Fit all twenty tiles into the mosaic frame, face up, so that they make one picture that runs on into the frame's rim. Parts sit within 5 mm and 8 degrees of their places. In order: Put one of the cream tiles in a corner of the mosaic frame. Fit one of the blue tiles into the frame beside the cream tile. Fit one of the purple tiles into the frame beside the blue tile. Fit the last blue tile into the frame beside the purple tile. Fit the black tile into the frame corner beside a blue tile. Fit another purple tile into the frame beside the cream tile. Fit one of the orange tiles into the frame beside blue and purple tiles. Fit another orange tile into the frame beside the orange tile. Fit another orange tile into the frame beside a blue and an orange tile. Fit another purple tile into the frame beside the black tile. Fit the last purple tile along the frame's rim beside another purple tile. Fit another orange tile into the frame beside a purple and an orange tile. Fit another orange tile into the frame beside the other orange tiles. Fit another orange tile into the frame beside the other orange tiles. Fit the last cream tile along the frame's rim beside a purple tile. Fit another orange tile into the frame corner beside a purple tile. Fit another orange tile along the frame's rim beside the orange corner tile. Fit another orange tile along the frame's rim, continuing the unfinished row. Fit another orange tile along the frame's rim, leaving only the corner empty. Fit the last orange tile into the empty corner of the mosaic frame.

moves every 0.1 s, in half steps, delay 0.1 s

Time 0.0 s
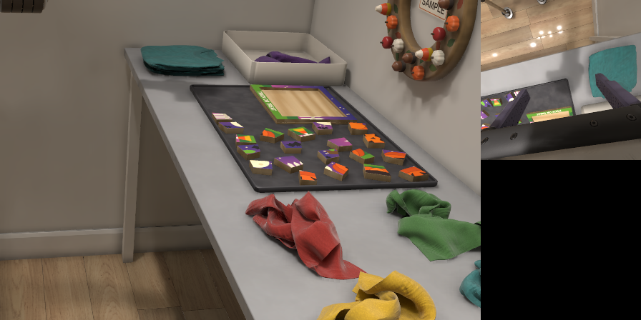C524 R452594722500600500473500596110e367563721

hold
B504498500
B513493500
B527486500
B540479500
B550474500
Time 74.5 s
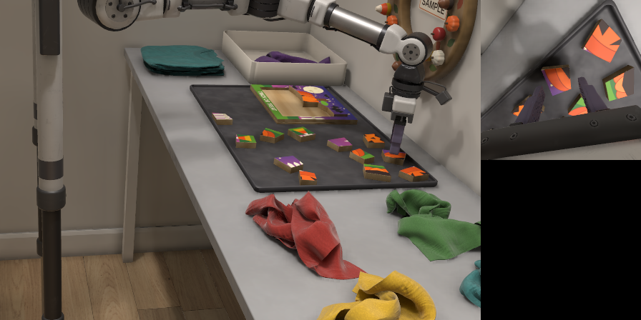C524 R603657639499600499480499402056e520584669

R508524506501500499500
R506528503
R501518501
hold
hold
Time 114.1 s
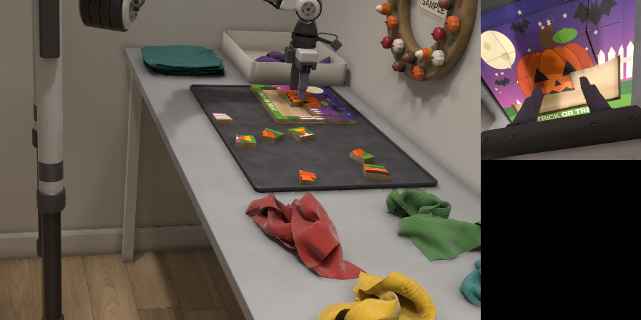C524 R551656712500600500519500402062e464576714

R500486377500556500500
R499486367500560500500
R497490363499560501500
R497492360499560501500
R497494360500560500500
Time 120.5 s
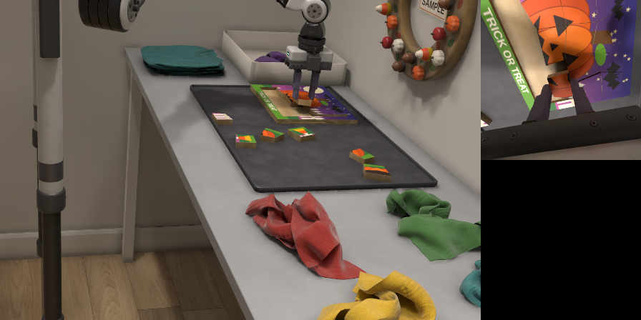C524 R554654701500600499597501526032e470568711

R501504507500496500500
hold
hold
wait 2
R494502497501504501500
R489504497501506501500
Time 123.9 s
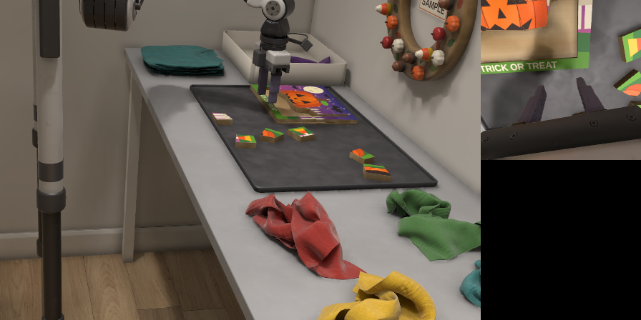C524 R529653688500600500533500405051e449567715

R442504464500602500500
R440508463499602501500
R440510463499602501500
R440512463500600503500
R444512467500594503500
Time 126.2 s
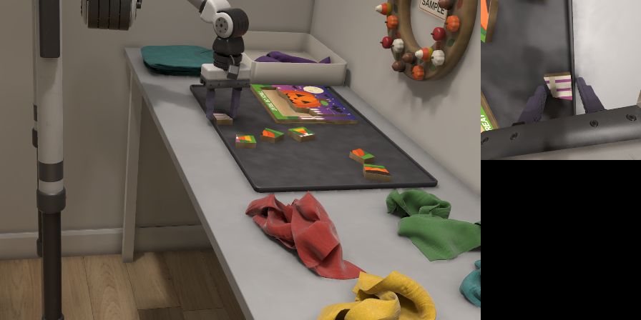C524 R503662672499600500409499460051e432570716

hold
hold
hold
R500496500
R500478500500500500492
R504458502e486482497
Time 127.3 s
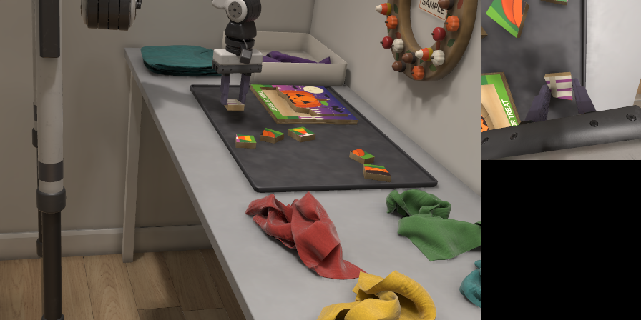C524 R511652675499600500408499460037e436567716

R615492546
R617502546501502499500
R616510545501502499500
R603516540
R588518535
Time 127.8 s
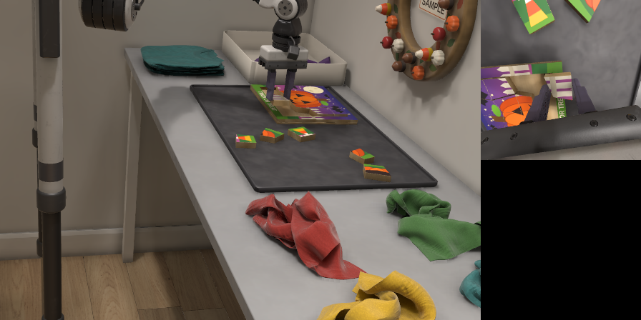C524 R540651687499600499408499461037e458571715

R566520526501502499500
R545520518
R522514509
hold
R500500500
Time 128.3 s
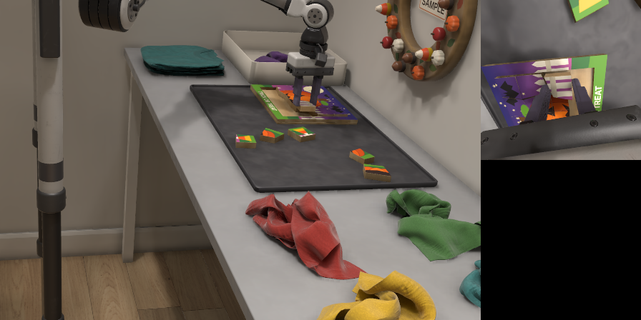C524 R555656693499600499407499462037e470576712

hold
hold
R498502504500498500500
R497504506500496500500
R497514506
R500522503
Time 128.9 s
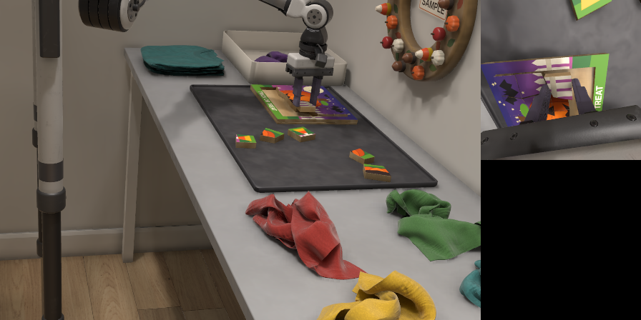C524 R555656693500600499408500461037e470577713

R508520503
R514510503
R513502502
R504502502
hold
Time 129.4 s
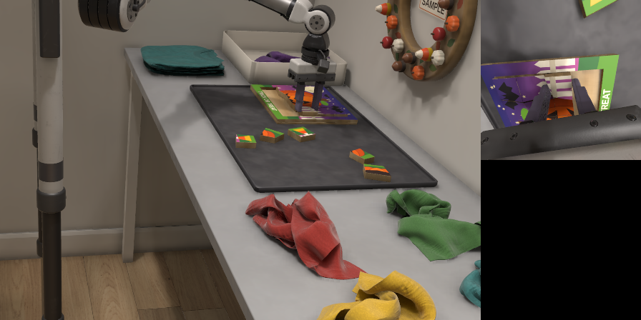C524 R557659694500600499408499461037e472579712

hold
R500500500500500500521
hold
hold
hold
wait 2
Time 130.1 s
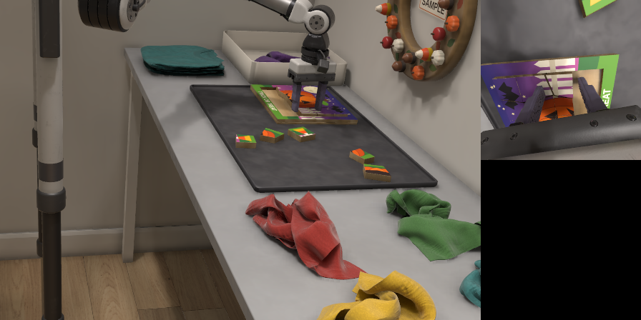C524 R557659694500600499408500461058e472579712

R500494500
R500480500
R493474490500512500500
R480478472500532500500
R462484448500556500500
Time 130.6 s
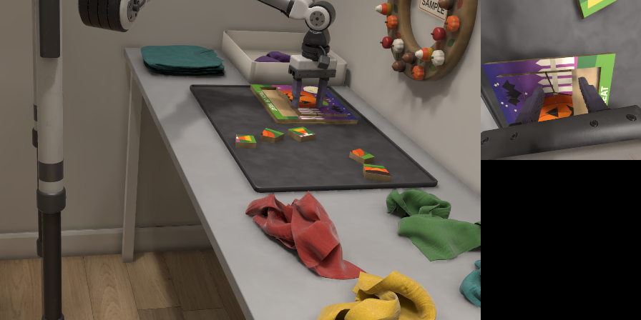C524 R556656694500600499407500463058e471577712

R449484428500578500500
R438484413500592500500
R431488406500598500500
R428492403500598500500
R430498402500598500500
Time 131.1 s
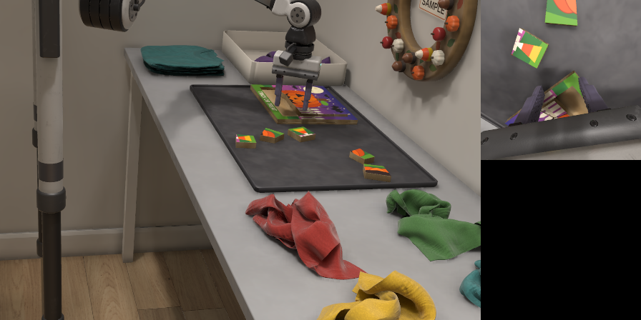C524 R543652676500600500404500529058e465573714

R428506403500598500500
R427512401499598501500
R432516407500592503500
R439516417500580503500e526514495
R453518435500562500500
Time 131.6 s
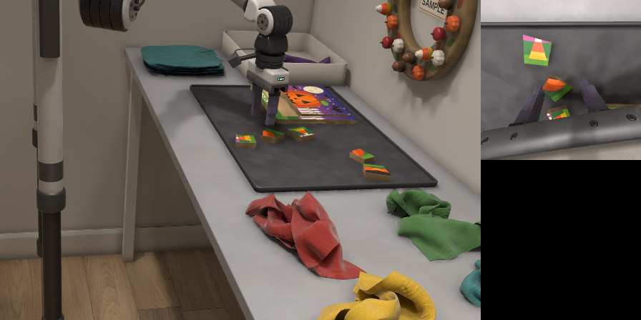C524 R525654651500600500458500591058e465573714

R465516454500540500500
R480512472500520500500
R492506488499508501500
hold
R500500500
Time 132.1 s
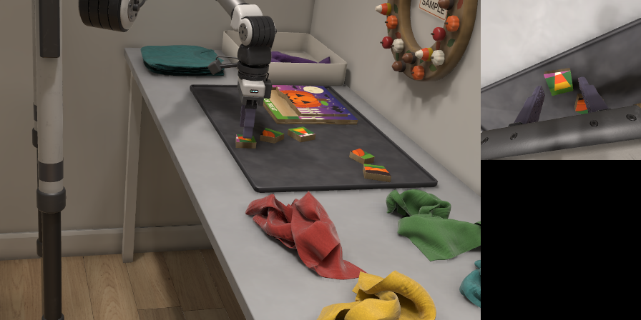C524 R518657640500600500490500600058e469575713

hold
R500502500
R501512499500498500500
R504524499
R503526497
R501520499
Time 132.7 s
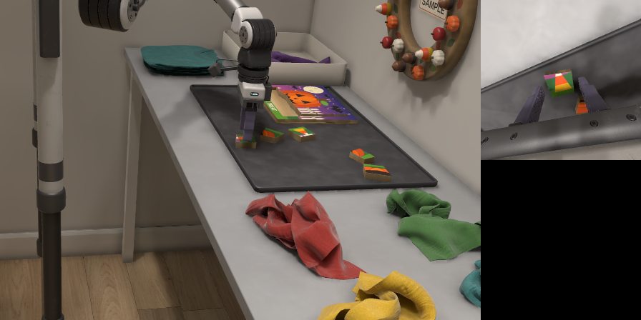C524 R518659640499600499489501599058e470577712

R500510500
hold
hold
R500500500501500499479
hold
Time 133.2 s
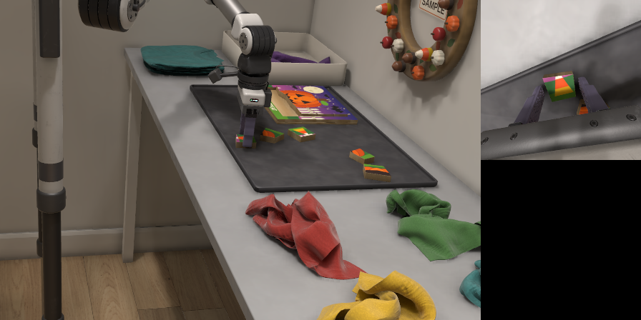C524 R518662640499600499489501599058e471578712

hold
hold
hold
hold
R500496500
R500478500500500503491
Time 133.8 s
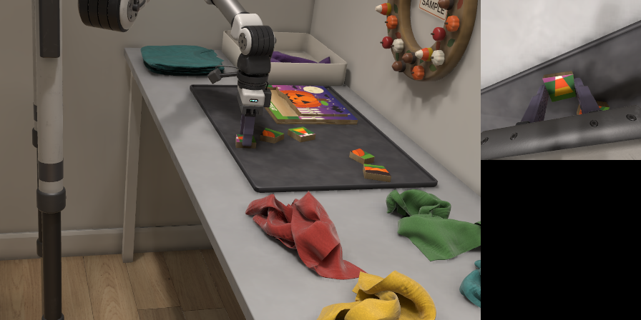C524 R518662640500600500489500599044e471578712

R501458504500496503500
R505454520500480500500
R507464540500458500500
R512476563500432500500
R516484578500412500500
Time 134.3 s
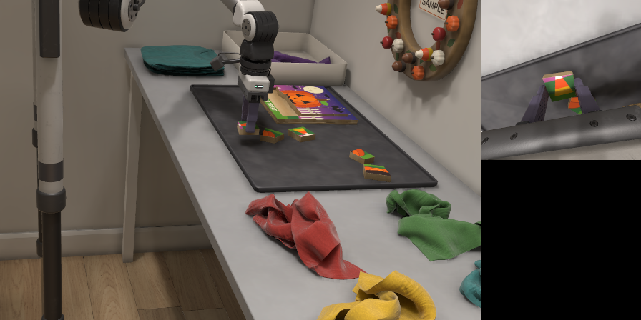C524 R519654644499600500476500597044e467573713

R517486591501404499500
R518486595501402499500
R518488598500402500500
R518490598500402500500
R518494598501404501500
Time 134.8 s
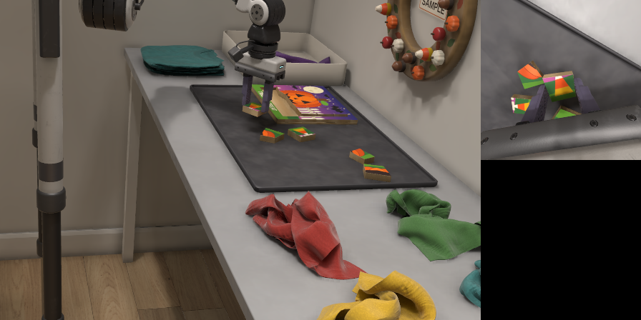C524 R523650666499600500413500549044e452570716

R518496598503404500500
R520498597501402499500
R518498598501402499500
R517502597500404500500
R517506597500404500500
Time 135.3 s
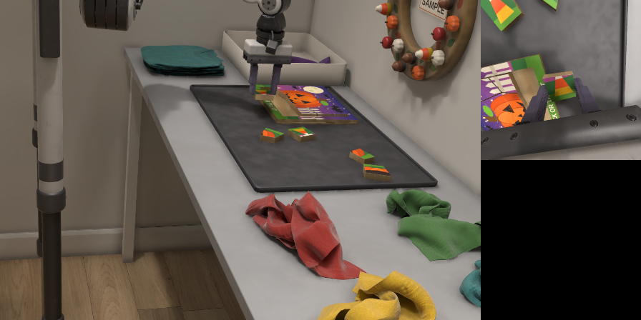C524 R527649691499600500406499466044e445568716

R520508597503402500500
R520510597503402500500
R520512597501402499500
R518514595501406499500
R516514587501414499500
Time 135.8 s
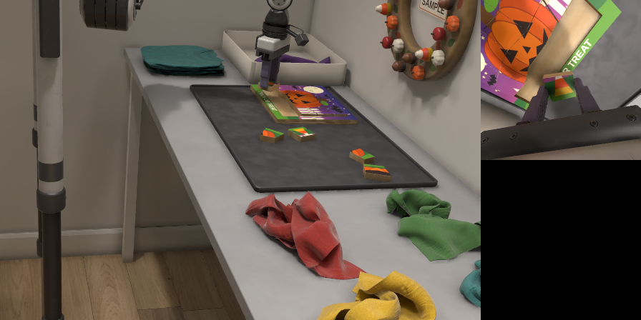C524 R532652715499600499464499407044e446569716

R513512573503428500500
R510514554503450500500
R507514537501470499500
R504510519
R501504507500496500500
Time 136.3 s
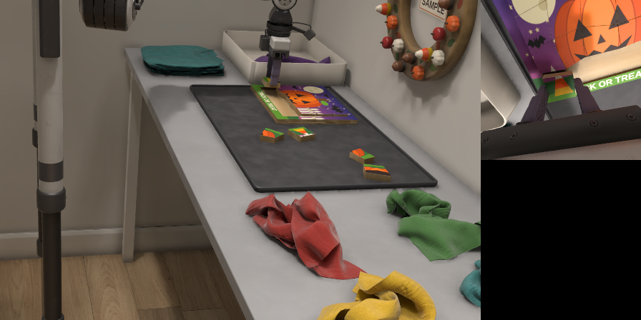C524 R535655732499600500518500402044e450572716

hold
hold
hold
R499502499502500493500
R497506497503500489500
R496510498503500489500
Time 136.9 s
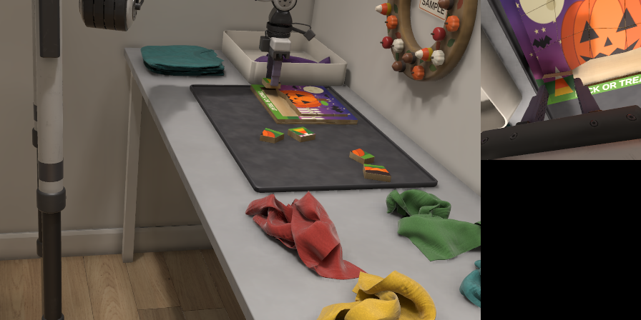C524 R535656733500600500520500402044e450573716

R499512499
R500510500
R501508501
R500514503
R500522506
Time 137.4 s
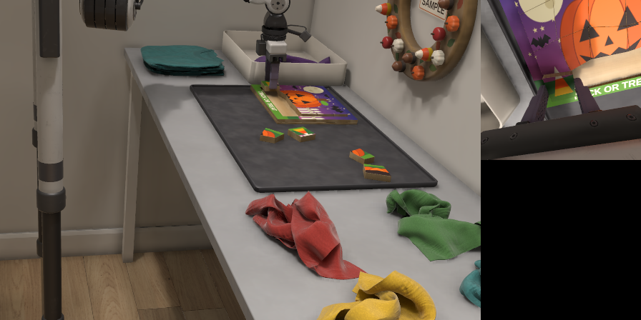C524 R534658732505600502520501402044e447574717

R501520504
hold
R501500499
hold
hold
R500500500500500500518
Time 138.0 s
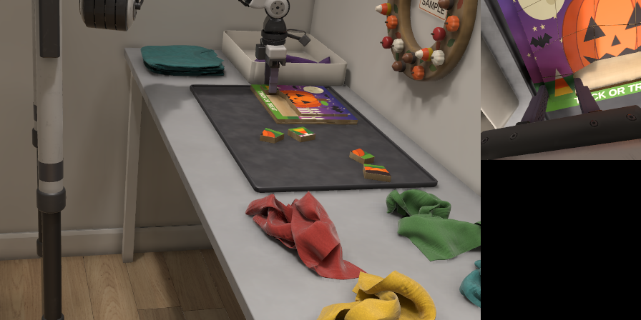C524 R534661733505600502520501402044e447575717

hold
hold
hold
hold
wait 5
R500494500498500504500
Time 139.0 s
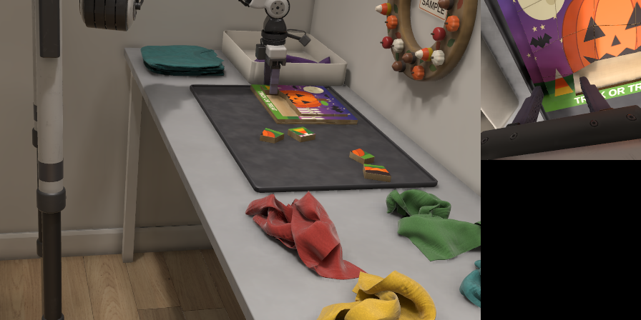C524 R534661733505600502520501402062e447575717

R500480500497500508500
R500472486497504508500
R498474463500508506500e501490499
R498478433500514503500e493486498
R497480409499520501500e492480497
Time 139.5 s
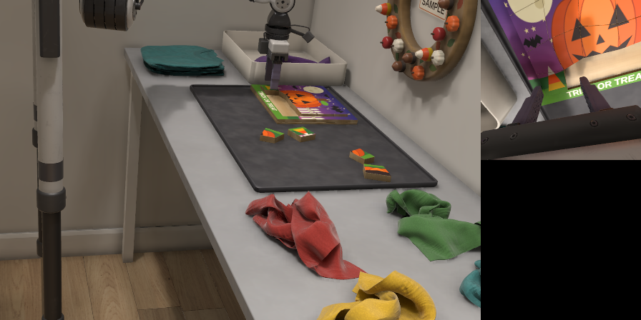C524 R534656728500600500516500401062e449573717

R496482391500524500500e497472494
R497484380500526500500
R497488374500526500500
R497492374497526500500
R497498374499524501500
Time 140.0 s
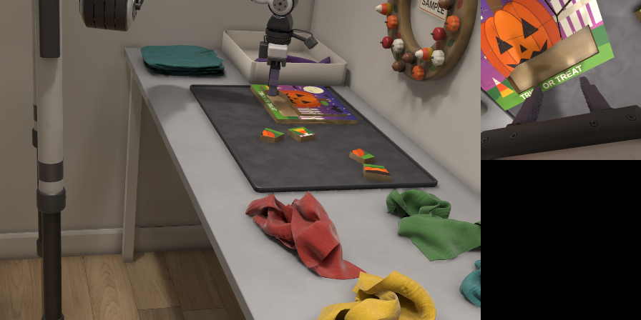C524 R534652700500600501495501400062e449567715

R497504374499524501500
R496510373500526500500
R497514374499526499500
R497516382497524500500
R498518395499520501500
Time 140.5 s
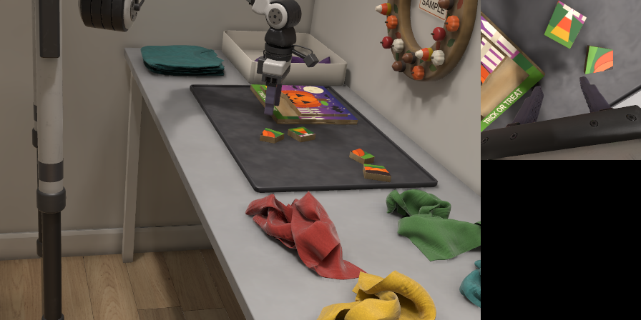C524 R533654668500600500473500404062e459565713

R498516416500516500500
R498516439500510500500
R498512466
R499506484
hold
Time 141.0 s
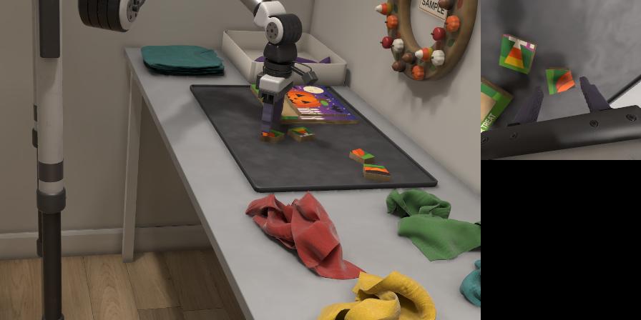C524 R532657652500600500464500407062e472567710

R500500500500502500500
hold
hold
R504510502
R506522503
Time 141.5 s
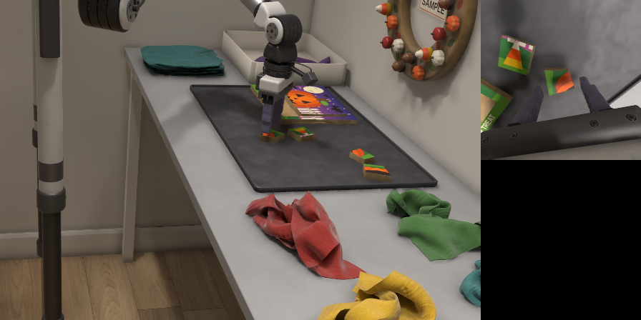C524 R532657652500600500463500407062e472567710

R506526503
R503518500
R500508500
hold
hold
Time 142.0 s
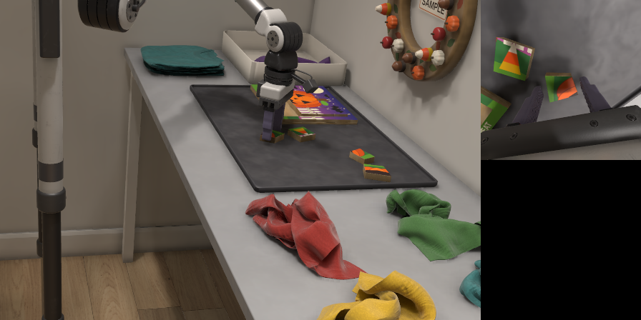C524 R533662652500600500463500407062e474570710

R500500500
hold
R500500500499502501478
hold
R500500500500500500500
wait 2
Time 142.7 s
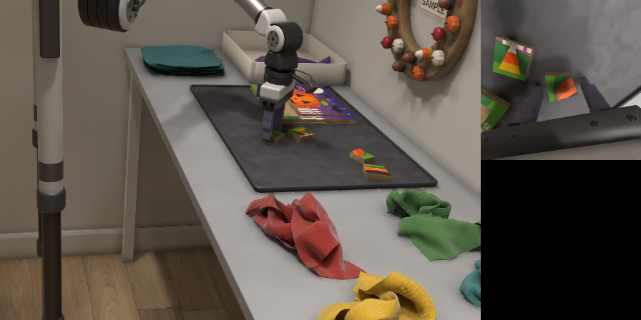C524 R533662652499600500463500407058e473570710

hold
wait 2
R500488500500500500492
R500466500
R502452511500488500500
R503456530499466499500
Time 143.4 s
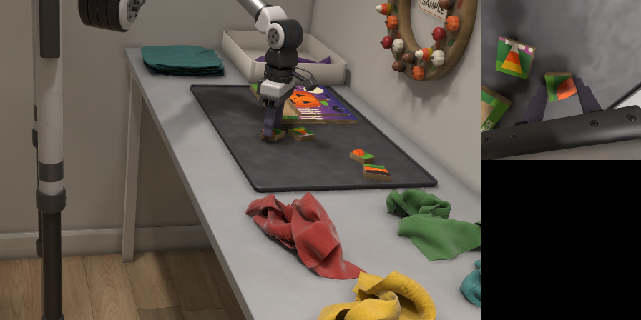C524 R533659652500600500463500407046e473568710

R504468557500440500500
R505476581500416500500
R507480595500402500500
R508484602500396500500
R508488608500396500500
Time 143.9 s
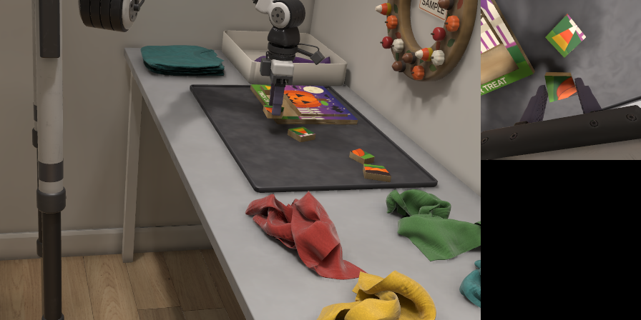C524 R534651667500600500517500402046e462562712

R508494608500396500500
R508498608500398500500
R508504608500398500500
R508508608500398500500e487506504
R508514608501396499500e494512505
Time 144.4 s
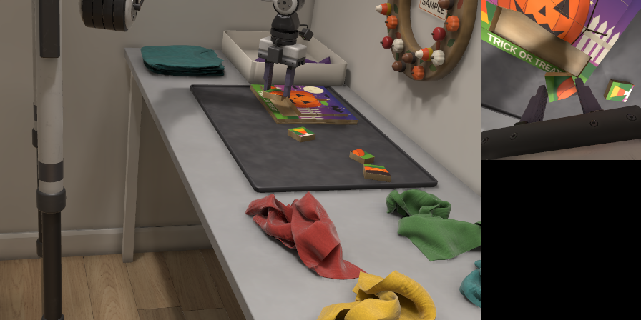C524 R536649694500600499588500453046e454560713

R507516601501402501500
R507516589500414500500
R506518571501436499500
R504518551501458499500
R500514530501478501500
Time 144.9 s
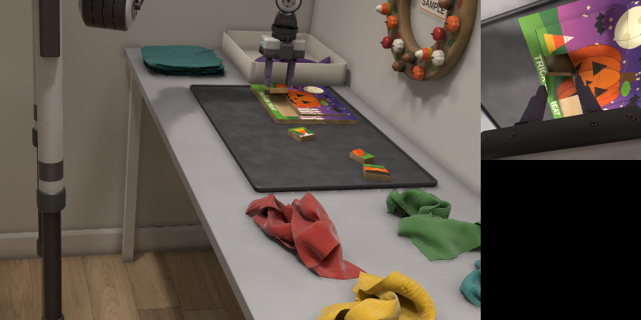C524 R538653718500600499596500529046e454563714

R501508513
hold
hold
hold
R497502500497500497500
R493506501
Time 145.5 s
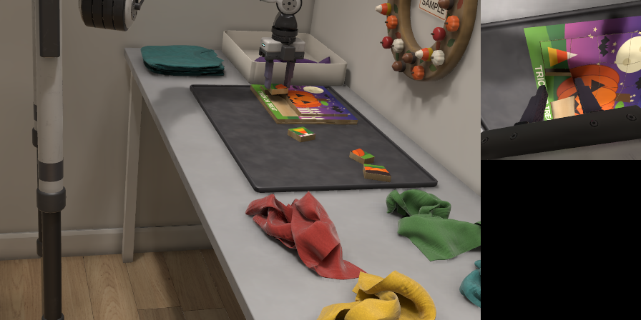C524 R538655722499600500592501538046e455565714

R493514501497500497500
R497520500
R500520503
R498512507
hold
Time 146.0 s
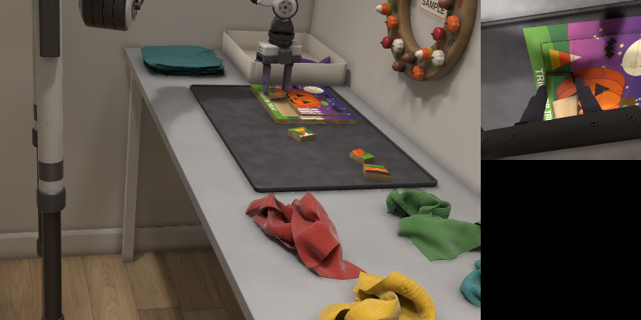C524 R537659722501600498592500538046e454567715

hold
R500500500
hold
hold
R500500500500500500515
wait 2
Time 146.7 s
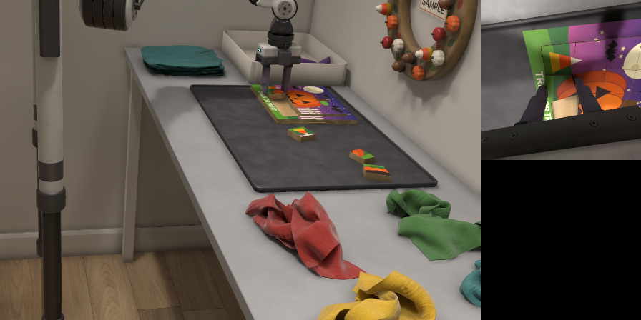C524 R537659723501600498593500538046e453567715

hold
hold
hold
R500492500501500501500
R500480500503500503500
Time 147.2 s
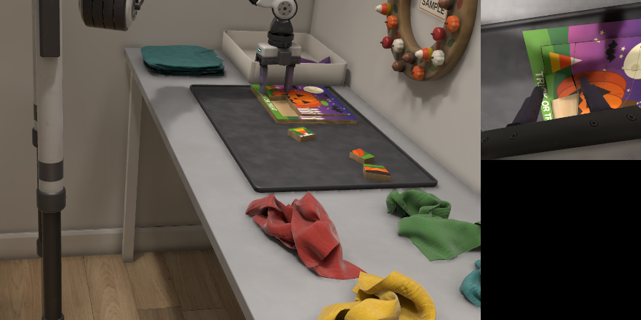C524 R537659723501600498592500538061e453567715

R507474488503508503500
R517482465501520501500
R529488437501536501500
R538490415500550500500
R548488400500558500500
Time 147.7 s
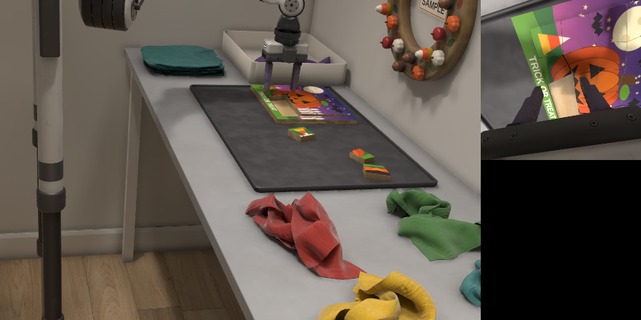C524 R541655714499600500598501521061e457564714

R552488391500562500500
R555490386500562500500
R553492384500562500500
R555494383499562501500
R553496384500562500500
